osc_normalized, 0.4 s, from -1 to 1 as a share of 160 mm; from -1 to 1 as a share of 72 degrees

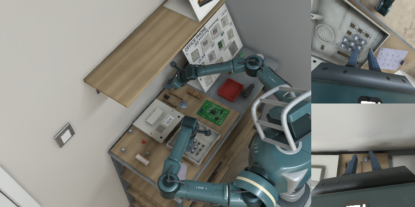R 721 -176 72, 64 11 -76, 18 -98 0, 35. L 418 85 78, 0 0 -100, -32 95 1, 29. Base. Camera -26 770 1639, 38 -42 -82, -81 -59 -8

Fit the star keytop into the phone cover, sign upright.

[0.000, 0.000, 0.000, 0.000, 0.000, 0.000, 0.36, 0.136, 0.107, -0.001, 0.000, -0.001, 0.459, 0.47, 0.000, 0.000, 0.000]
